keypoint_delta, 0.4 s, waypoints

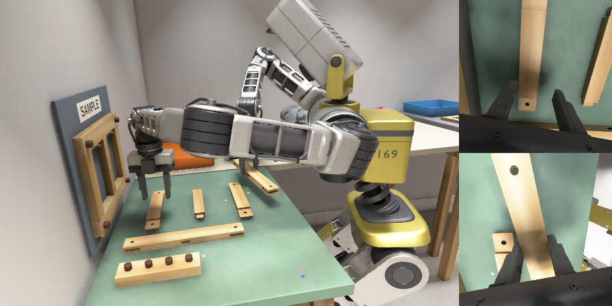R 49 355 872, 0 100 0, 94 0 34, 35. L -215 340 689, 0 100 0, 100 0 1, 52. Base. Camera 408, -2 32 95, 100 5 0

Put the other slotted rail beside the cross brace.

R410500500526500482474500518 L549490450489500458515500542 B500500500
